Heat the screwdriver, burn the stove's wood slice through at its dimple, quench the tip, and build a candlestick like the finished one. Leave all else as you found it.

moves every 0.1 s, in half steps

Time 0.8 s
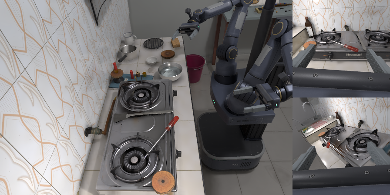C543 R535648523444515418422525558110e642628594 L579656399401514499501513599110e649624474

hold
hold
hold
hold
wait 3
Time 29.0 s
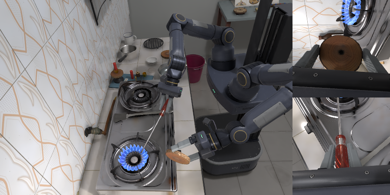C543 R502685419467578447415499552025e530627528 L511676353407535486535594502092e629614382

hold
hold
hold
hold
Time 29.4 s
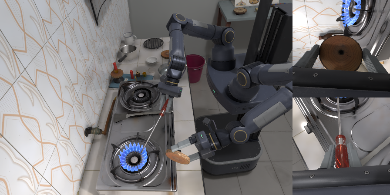C543 R502685419467578447415499552025e530627528 L511676353407535486535594502092e629614382

hold
hold
hold
hold
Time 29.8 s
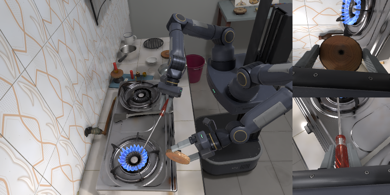C543 R502685419467578447415499552025e530627528 L511676353407535486535594502092e629614382

hold
hold
hold
hold
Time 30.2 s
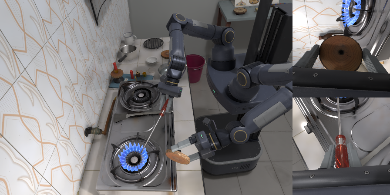C543 R502685419467578447415499552025e530627528 L511676353407535486535594502092e629614382

hold
hold
hold
hold
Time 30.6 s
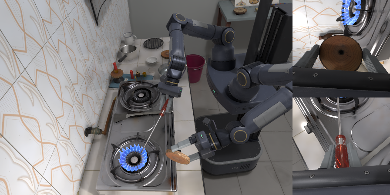C543 R502685419467578447415499552025e530627528 L511676353407535486535594502092e629614382

hold
hold
hold
hold
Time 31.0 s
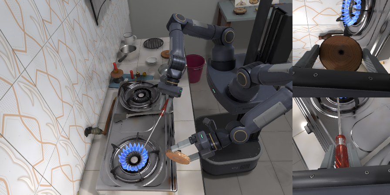C543 R502685419467578447415499552025e530627528 L511676353407535486535594502092e629614382

hold
hold
hold
hold
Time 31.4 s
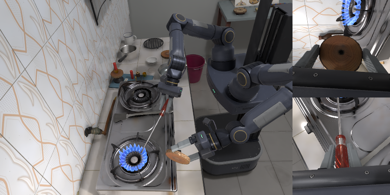C543 R502685419467578447415499552025e530627528 L511676353407535486535594502092e629614382

hold
hold
hold
hold
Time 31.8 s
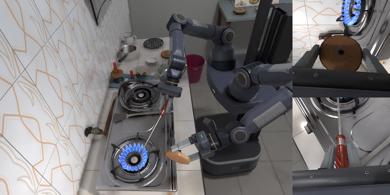C543 R502685419467578447415499552025e530627528 L511676353407535486535594502092e629614382

hold
hold
hold
hold
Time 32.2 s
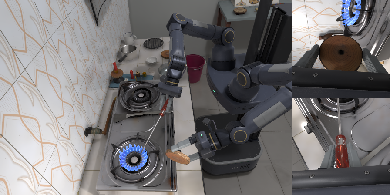C543 R502685419467578447415499552025e530627528 L511676353407535486535594502092e629614382

hold
hold
hold
hold
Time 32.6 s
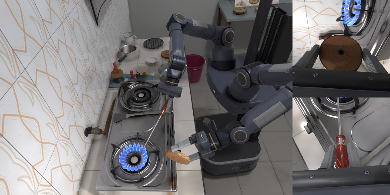C543 R502685419467578447415499552025e530627528 L511676353407535486535594502092e629614382

hold
hold
hold
hold
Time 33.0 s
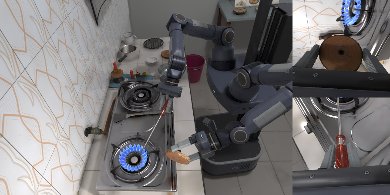C543 R502685419467578447415499552025e530627528 L511676353407535486535594502092e629614382

hold
hold
hold
hold
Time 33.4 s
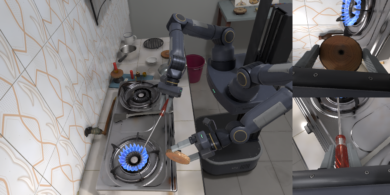C543 R502685419467578447415499552025e530627528 L511676353407535486535594502092e629614382

hold
hold
hold
hold
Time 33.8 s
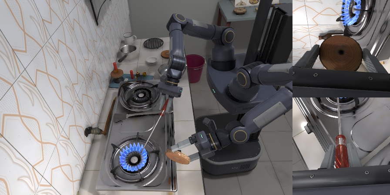C543 R502685419467578447415499552025e530627528 L511676353407535486535594502092e629614382

hold
hold
hold
hold
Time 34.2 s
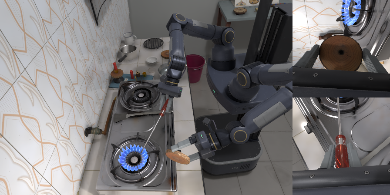C543 R502685419467578447415499552025e530627528 L511676353407535486535594502092e629614382

hold
hold
hold
hold
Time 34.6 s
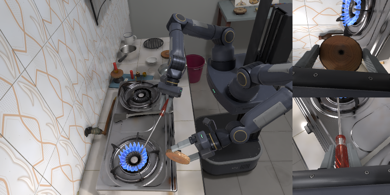C543 R502685419467578447415499552025e530627528 L511676353407535486535594502092e629614382

hold
hold
hold
hold
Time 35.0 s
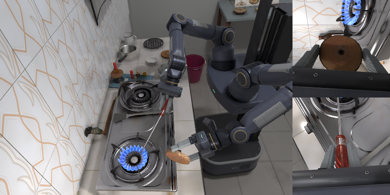C543 R502685419467578447415499552025e530627528 L511676353407535486535594502092e629614382

hold
hold
hold
hold
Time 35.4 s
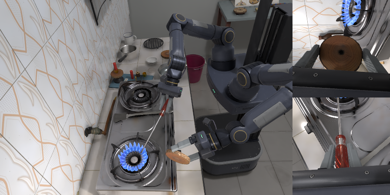C543 R502685419467578447415499552025e530627528 L511676353407535486535594502092e629614382

hold
hold
hold
hold
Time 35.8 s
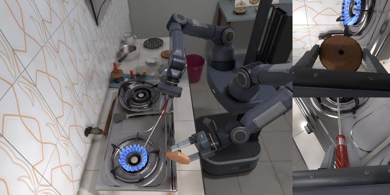C543 R502685419467578447415499552025e530627528 L511676353407535486535594502092e629614382

hold
hold
hold
hold
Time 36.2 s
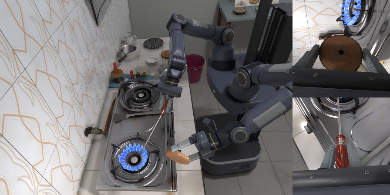C543 R502685419467578447415499552025e530627528 L511676353407535486535594502092e629614382

hold
hold
hold
hold
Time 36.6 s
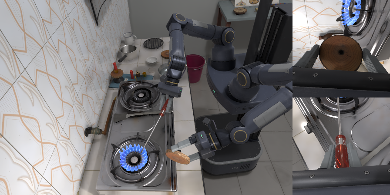C543 R502685419467578447415499552025e530627528 L511676353407535486535594502092e629614382

hold
hold
hold
hold
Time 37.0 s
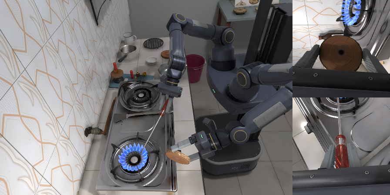C543 R502685419467578447415499552025e530627528 L511676353407535486535594502092e629614382

hold
hold
hold
hold
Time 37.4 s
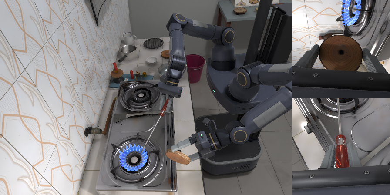C543 R502685419467578447415499552025e530627528 L511676353407535486535594502092e629614382

hold
hold
hold
hold
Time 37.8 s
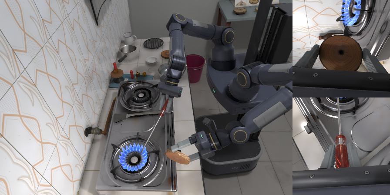C543 R502685419467578447415499552025e530627528 L511676353407535486535594502092e629614382

hold
hold
hold
hold
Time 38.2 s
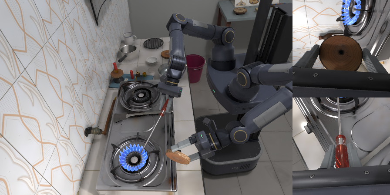C543 R502685419467578447415499552025e530627528 L511676353407535486535594502092e629614382

hold
hold
hold
hold
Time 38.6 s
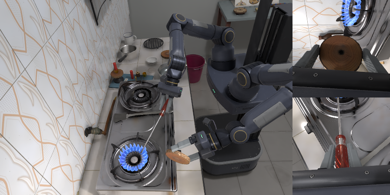C543 R502685419467578447415499552025e530627528 L511676353407535486535594502092e629614382

hold
hold
hold
hold
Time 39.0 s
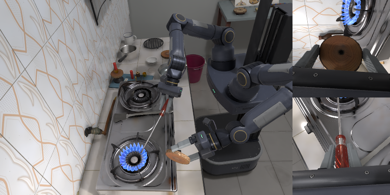C543 R502685419467578447415499552025e530627528 L511676353407535486535594502092e629614382

hold
hold
hold
hold
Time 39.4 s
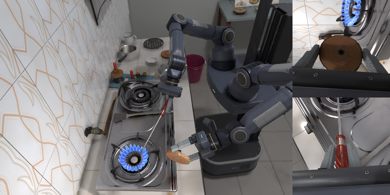C543 R502685419467578447415499552025e530627528 L511676353407535486535594502092e629614382

hold
hold
hold
hold
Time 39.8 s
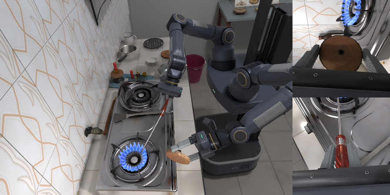C543 R502685419467578447415499552025e530627528 L511676353407535486535594502092e629614382

hold
hold
hold
hold
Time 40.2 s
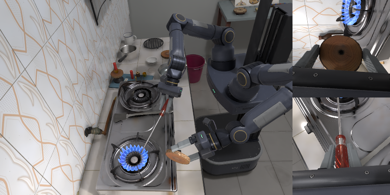C543 R502685419467578447415499552025e530627528 L511676353407535486535594502092e629614382

hold
hold
hold
hold
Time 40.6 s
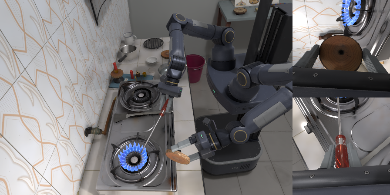C543 R502685419467578447415499552025e530627528 L511676353407535486535594502092e629614382

hold
hold
hold
hold
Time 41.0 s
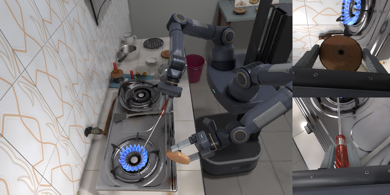C543 R502685419467578447415499552025e530627528 L511676353407535486535594502092e629614382

hold
hold
hold
hold
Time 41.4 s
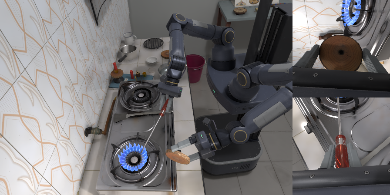C543 R502685419467578447415499552025e530627528 L511676353407535486535594502092e629614382

hold
hold
hold
hold
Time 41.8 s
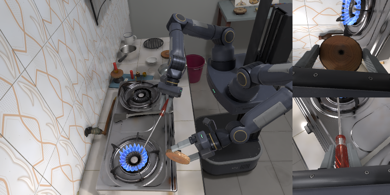C543 R502685419467578447415499552025e530627528 L511676353407535486535594502092e629614382

hold
hold
hold
hold
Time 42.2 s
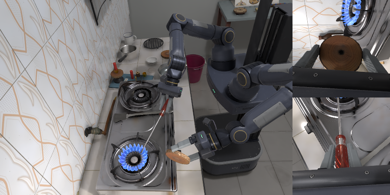C543 R502685419467578447415499552025e530627528 L511676353407535486535594502092e629614382

hold
hold
hold
hold
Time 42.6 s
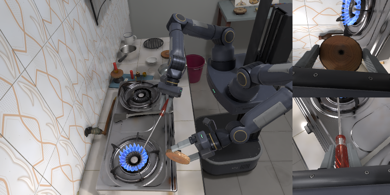C543 R502685419467578447415499552025e530627528 L511676353407535486535594502092e629614382

hold
hold
hold
hold
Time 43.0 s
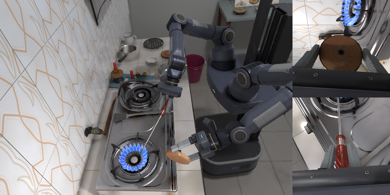C543 R502685419467578447415499552025e530627528 L511676353407535486535594502092e629614382

hold
hold
hold
hold
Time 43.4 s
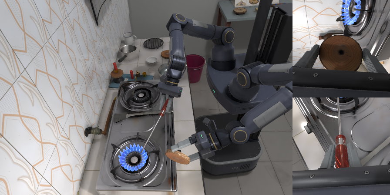C543 R502685419467578447415499552025e530627528 L511676353407535486535594502092e629614382

hold
hold
hold
hold
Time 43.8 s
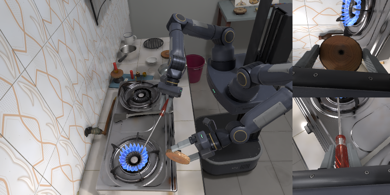C543 R502685419467578447415499552025e530627528 L511676353407535486535594502092e629614382

hold
hold
hold
hold
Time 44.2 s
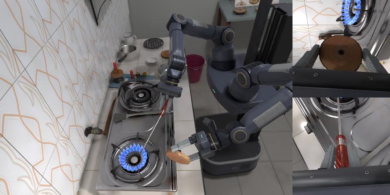C543 R502685419467578447415499552025e530627528 L511676353407535486535594502092e629614382

hold
hold
hold
hold
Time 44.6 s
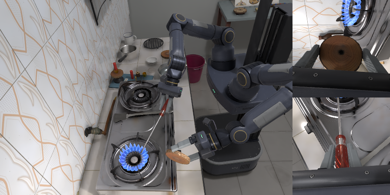C543 R502685419467578447415499552025e530627528 L511676353407535486535594502092e629614382

hold
hold
hold
hold
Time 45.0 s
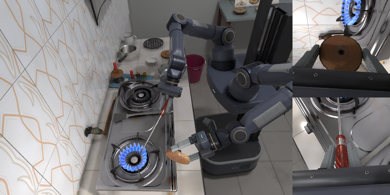C543 R502685419467578447415499552025e530627528 L511676353407535486535594502092e629614382

hold
hold
hold
hold
